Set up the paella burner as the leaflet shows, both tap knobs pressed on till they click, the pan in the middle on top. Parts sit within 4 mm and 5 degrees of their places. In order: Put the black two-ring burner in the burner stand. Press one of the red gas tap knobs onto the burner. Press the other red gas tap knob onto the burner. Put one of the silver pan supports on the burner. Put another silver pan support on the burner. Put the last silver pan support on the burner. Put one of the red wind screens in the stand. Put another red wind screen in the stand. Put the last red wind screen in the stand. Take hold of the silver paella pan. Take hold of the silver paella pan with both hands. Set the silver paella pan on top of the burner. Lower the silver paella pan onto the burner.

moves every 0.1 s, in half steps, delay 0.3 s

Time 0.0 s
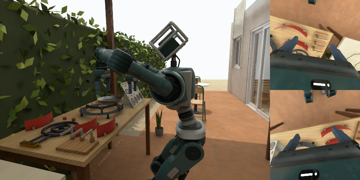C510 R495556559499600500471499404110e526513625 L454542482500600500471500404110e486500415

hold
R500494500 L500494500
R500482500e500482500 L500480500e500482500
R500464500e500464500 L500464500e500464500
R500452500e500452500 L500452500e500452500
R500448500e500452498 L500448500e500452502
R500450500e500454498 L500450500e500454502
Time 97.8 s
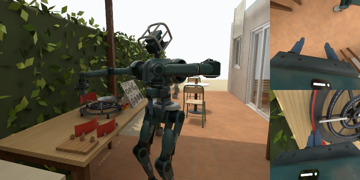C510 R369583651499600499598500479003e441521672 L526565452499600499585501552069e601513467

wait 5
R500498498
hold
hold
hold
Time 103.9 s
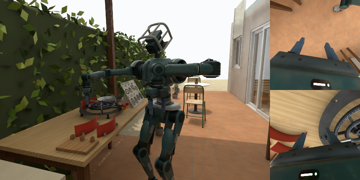C510 R402582578500600499471500596069e430524645 L526565452499600499585501552069e601513467

R551512390498410500500
R547512402498416500500
R539508418500432500500
R523504451500460500500
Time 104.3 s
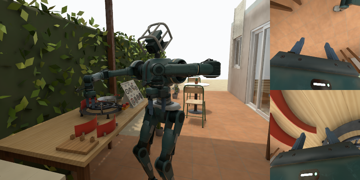C510 R413584555500600499417500556069e428527625 L526565452499600499585501552069e601513467

R508502482498484500500
R500500500498498500500
R499500502
hold
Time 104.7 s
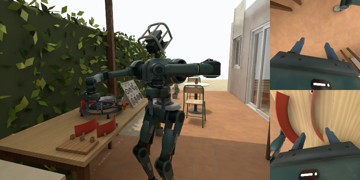C510 R420586540500600500402500519069e430527614 L526565452499600499585501552069e601513467

hold
hold
hold
hold
R504516499500500500484
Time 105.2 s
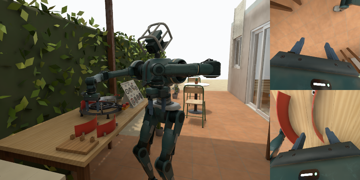C510 R420586540500600499402500519069e430527614 L526565452499600499585501552069e601513467

R506536499500500500462
R507552496
R505558497502502500466e506518490
R505558497
R503552497500500500500
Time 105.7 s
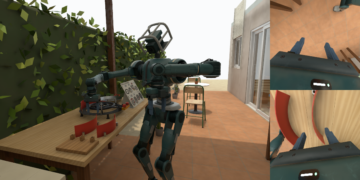C510 R420591540500600499402500519056e430530613 L526565452499600499585501552069e601513467

R502542500
R500532500
R500516500
hold
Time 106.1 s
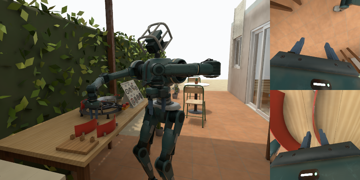C510 R421602539500600500402500519026e432534612 L526565452499600499585501552069e601512467

R500500500
hold
R500500500500500500474
hold
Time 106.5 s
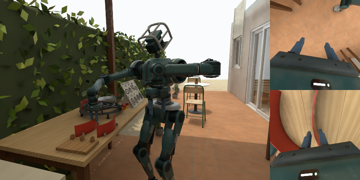C510 R421605540500600500402500519026e432535611 L526565452499600499585501552069e601512467

hold
hold
hold
hold
hold
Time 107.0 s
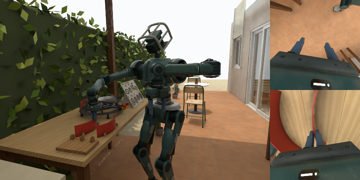C510 R421605540500600500402500519003e432535611 L526565452499600499585501552069e601512467

hold
R500478502
R498452509500506500500
R491428537500530500500
R485418574500556500500
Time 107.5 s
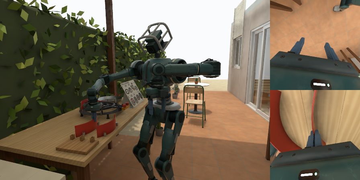C510 R422604540500600500402500519003e432535612 L526565452499600499585501552069e601512467

R481420596500572500500
R478428602500578500500
R478432602501580498500
R475432599501582498500
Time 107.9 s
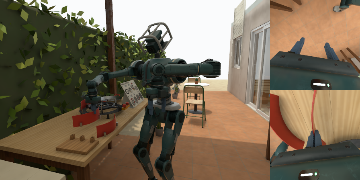C510 R419588553500600500414500551003e429528626 L526565452499600499585501552069e601512467

R473432598500582500500
R469432598500582500500
R467432599502582500500
R468446593502578500500
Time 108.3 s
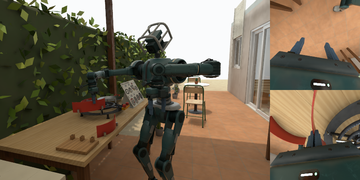C510 R414574573500600499457501590003e430522646 L526565452499600499585501552069e601512467

R473508573502562500500
R481574548500542500500
R490600525500522500500
R496584509e503514505
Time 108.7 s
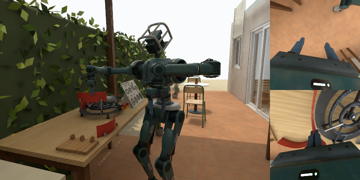C510 R408566592500600499510501599003e435520661 L526565452499600499585501552069e601512467

R500546502500502502500
R500514500
R500500500
hold
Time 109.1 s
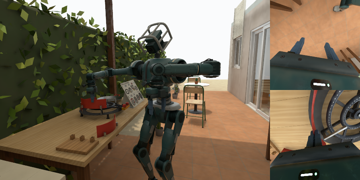C510 R407583595500600499520501598003e436523664 L526565452499600499585501552069e601512467

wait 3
R500500500502500500500
R499504496
R497508497
R497510497502500501500
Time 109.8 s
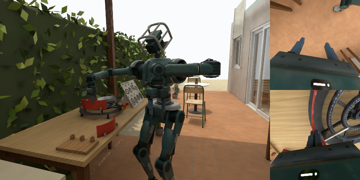C510 R407583595500600499520501598003e436523664 L526565452499600499585501552069e601512467

R500510498
R500510498
R500510500
R500510500
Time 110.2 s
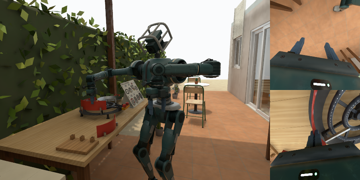C510 R406586595500600500520500598003e435524662 L526565452499600499585501552069e601512467

R500514500
R498512500
R500510500
R500510500
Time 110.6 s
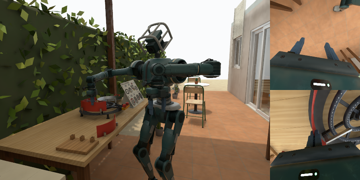C510 R406588595500600500520500598003e435524662 L526565452499600499585501552069e601512467

R500510500
R500510500
R498510500
R498510500
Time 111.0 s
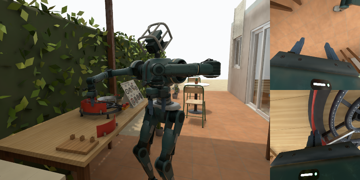C510 R406591595500600500520500598003e435525662 L526565452499600499585501552069e601512467

R500510500
R500512500
R500510500
R498508500
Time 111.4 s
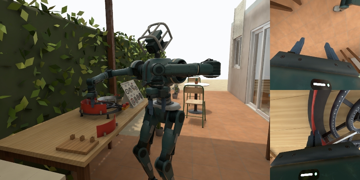C510 R406593595500600500520500598003e435526662 L526565452499600499585501552069e601512467

hold
R498500500
hold
hold
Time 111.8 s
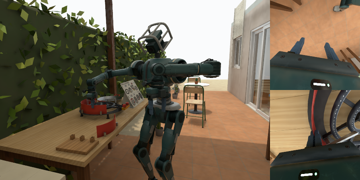C510 R406594595500600500520500598003e435526661 L527565452499600499585501552069e601512467

hold
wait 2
R498502500500500500513
hold
hold
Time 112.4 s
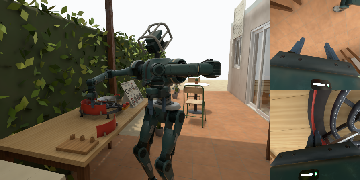C510 R406594595500600501520499598003e435526661 L526565452499600499585501552069e601512467

hold
hold
hold
hold
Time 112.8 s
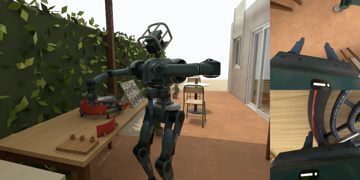C510 R406594595500600500520500598016e435526661 L526565452499600499585501552069e601512467

hold
hold
R500500502
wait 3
R500480500 L483522496500516500500
R500458500500498500500 L463548491500534500500
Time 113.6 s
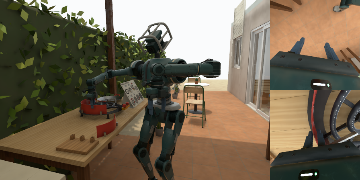C510 R406594595500600500520500598016e435526662 L526565452499600499585501552069e601512467

R500434500500488500500 L443572485502550500500
R502424500500476500520 L434582484500558500500
R505424497500454500500 L439576486500554500500
R505432497498434500534 L454558489500542500500
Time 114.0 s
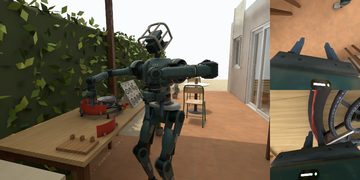C510 R406586595500600500517500599016e436524663 L519574450500600500594500533069e593514465

R508440498500422498500 L474532494500524500500
R508446498500422500500
R507456496500432500500
R505466497500448500500
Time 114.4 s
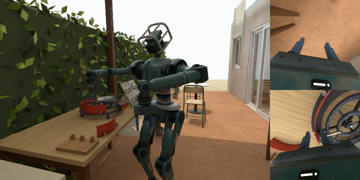C510 R408571594500600500474500597043e436521663 L509586448500600501600500503069e582519464

R501482498500470498500 L500500498
R500494500
hold
hold
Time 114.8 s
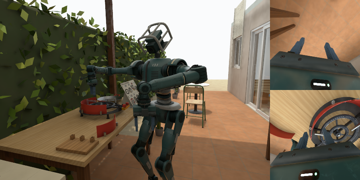C510 R409564594500600500440500580050e435519662 L509586448500600500600500502069e582519464

B499498496
B495494486
B490487472
B485480456
B480475444
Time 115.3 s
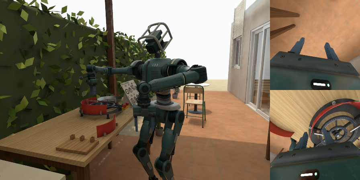C510 R409564595500600500440500580050e436519665 L508587448500600500600500502069e580519465

B476471435
B474468428
B473467425
B473468426
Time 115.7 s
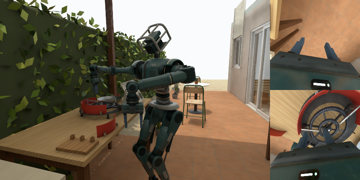C510 R410564626500600500451500587050e448519695 L489587467500600501599500488069e560519475

B475471432
B478474440
B483479451
B488484463
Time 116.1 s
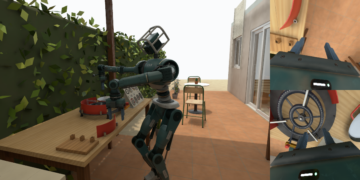C510 R421564673500600499471501596050e473519732 L464586501500600500594500467069e535519493

B493491478
hold
hold
hold
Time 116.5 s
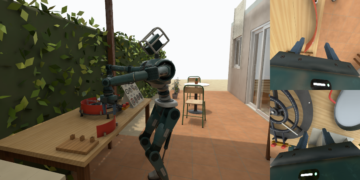C510 R433564701500600499484501599050e489519749 L452586524500600500589500455069e523519505

hold
hold
hold
L500500500
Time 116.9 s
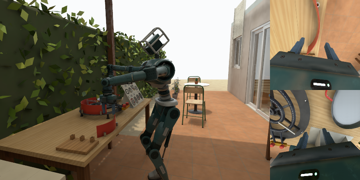C510 R433564701500600500485500599050e489519749 L452587525500600500589500455069e523519505

hold
hold
hold
L503516497500500500483
L508536492500500500461
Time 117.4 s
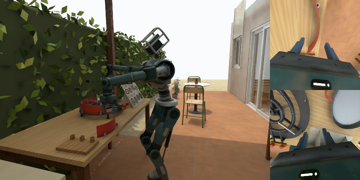C510 R433564702500600500485500599050e489519749 L452586525500600500589500455069e523519505

L512552489498500500500
L512558489498500500469
L508558492
L505554495
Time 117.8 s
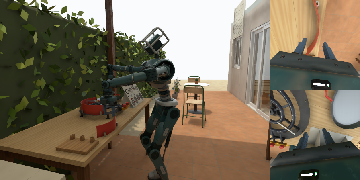C510 R433564702500600500485500599050e489519749 L453593524500600500589500455047e524521505

L501544498
L500532500
L500516500
L500506500
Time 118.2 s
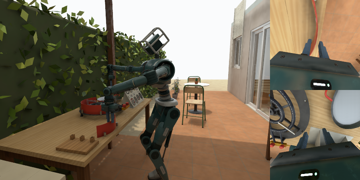C510 R433564701500600500485500599050e489519749 L454604522500600499589500454025e524525505

hold
hold
L500500500500500500474
hold
hold
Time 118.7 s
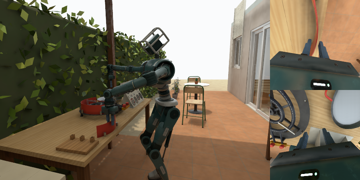C510 R433564702500600500485500599050e489519749 L454606522500600499589500454025e523526505

hold
hold
hold
hold
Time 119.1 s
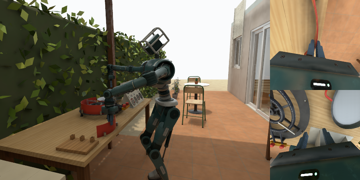C510 R433564702500600500485500599050e489519749 L454606522500600499589500455003e523526505

hold
L500478502500498500500
L502454510500490500500
L504436532500462500500
L510432555500436500500
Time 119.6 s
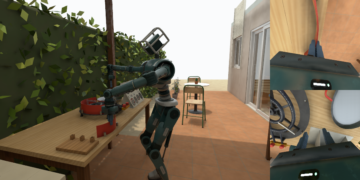C510 R433564701500600500485500599050e489519749 L455605523500600499589500455003e524526505

L512436571500420500500e494476501
L513442575500416500500e487478505
L512446581502414500500e483478506
L513450585502414500500e476482512
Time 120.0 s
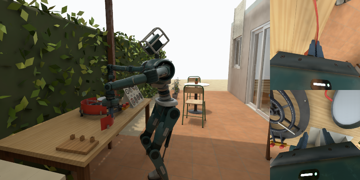C510 R433564702500600500485500599050e489519749 L456592532500600499600500494003e524521504

L513452585500414500500e473482515
L510452590500412500500e468484518
L507452593500410502500e461482524
L506452597500410502500e456478530
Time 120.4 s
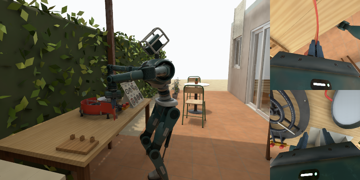C510 R433564702500600500485500599050e489519749 L459581550501600500585500553003e520517507

L504454598500412502500e448478540
L502460597500414500500e447478544
L499470585500424500500e453480543
L498482565500442502500e464486536
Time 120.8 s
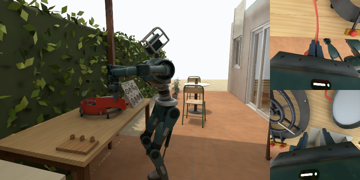C510 R433564702500600500485500599050e489519749 L460571570500600500535500594003e510513513

L499492535500466502500
hold
hold
hold
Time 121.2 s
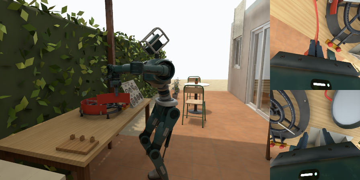C510 R433564702500600500485500599050e489519749 L460567584499600500493500600003e502509521

hold
B501497495
B503492486
L499498502 B505485475
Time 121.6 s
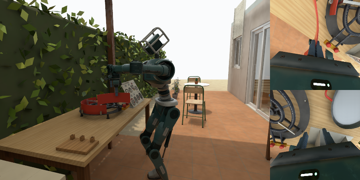C510 R433564702500600500485500599050e489519749 L460567584500600500493499600003e502510521

B507479465
B508474456
B509469449
B510466444
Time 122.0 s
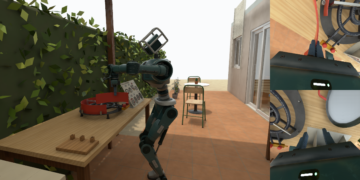C510 R435564714500600500491500600050e494519758 L454567596500600501499499600003e492510530

B511464441
B511463439
B511463438
B511464440
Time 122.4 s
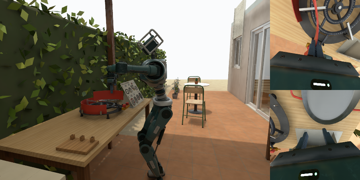C510 R443564746500600500507500600050e509519780 L443567626500600500515500599003e470510555

B510467444
B509470449
B508474455
B507478464
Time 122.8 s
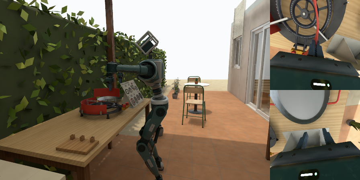C510 R458564779500600499524501597050e528519801 L437567661500600500532500595003e451510586

B505485474
B503491484
hold
hold
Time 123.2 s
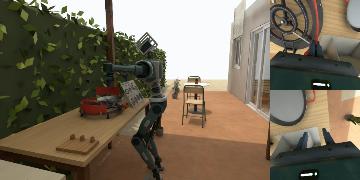C510 R470564798500600499535501594050e542519812 L436567683500600500542500591003e442510607

hold
hold
hold
L503532497
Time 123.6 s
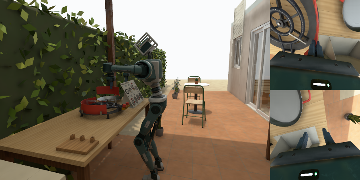C510 R471564799500600500536500593050e544519813 L436567684500600501543499590003e441510609

L505566495
L507582494
L507574496500502500500
L505546497
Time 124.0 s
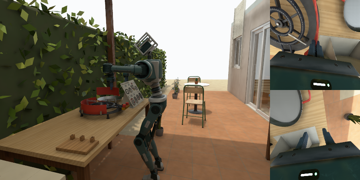C510 R471564799500600500536500593050e544519813 L437574684500600501543500590003e441513608

hold
L500500500
hold
hold
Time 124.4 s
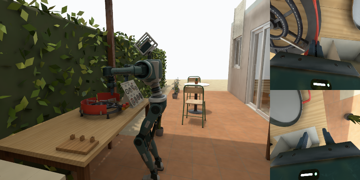C510 R471564799500600500536500593050e544519813 L438584683500600501544499590003e441518608

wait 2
L500500500
L500506500
L502510500500502502500
L502510500
L500510500
L498510500
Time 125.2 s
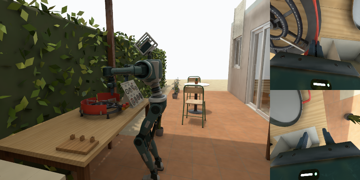C510 R471564800500600500536500593050e544519813 L438585683500600501544499590003e441519608

L500512500
L500510500
L500510500
L500510500
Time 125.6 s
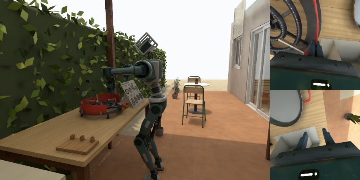C510 R471564800500600500536500593050e544519813 L438588683499600501545500589003e441520608

L500510500
L500510500
L500510500
L500512500
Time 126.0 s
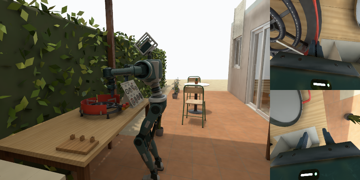C510 R471564800500600500536500593050e544519813 L438590683500600501545499589003e441521609

L500510500
L500510500
L500510500
L500510500
